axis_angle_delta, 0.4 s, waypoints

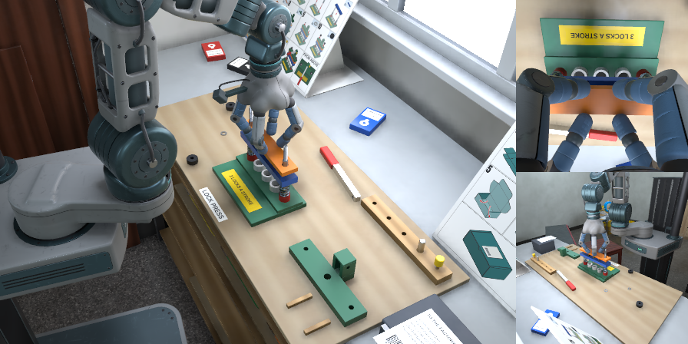R 484 58 140, 1 0 -100, 56 83 1, 43, tips 0 -31 156, 29 0 156, 0 31 156, -29 0 156. Base. Camera 217 -793 826, 21 72 -66, 96 -29 -2

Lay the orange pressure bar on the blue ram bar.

position: 0.0 0.0 0.1; gripper: 8.5; thumb: 0.0 -2.2 0.2; index: 2.4 0.0 0.2; middle: 0.0 2.2 0.2; ring: -2.4 0.0 0.2
base: 0.0 0.0 0.0
